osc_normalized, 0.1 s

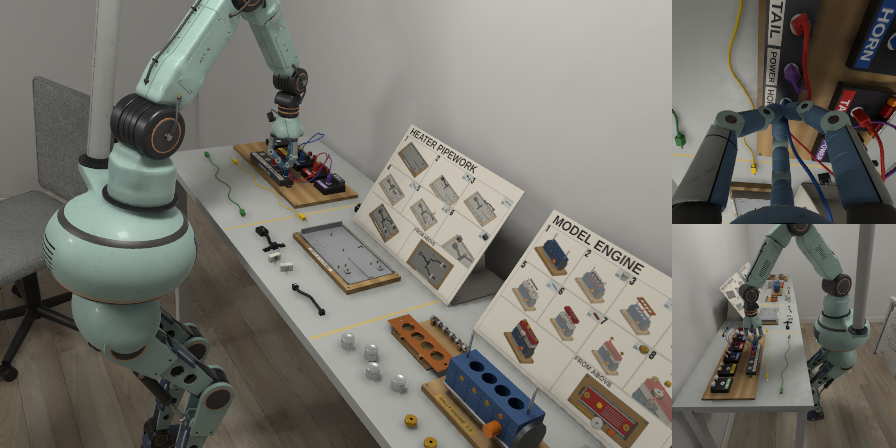R 410 193 70, 0 -1 -100, 92 -39 0, 3, tips 0 -9 146, 8 3 146, -10 1 145. Base. Camera -364 -1293 807, 48 73 -48, 86 -50 9

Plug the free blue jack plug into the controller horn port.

[0.000, 0.000, 0.000, 0.000, 0.000, 0.000, 0.77, 0.000, 0.000, 0.000, 0.000, 0.000, 0.000, 0.000, 0.000, 0.000, 0.000, 0.000, 0.000]
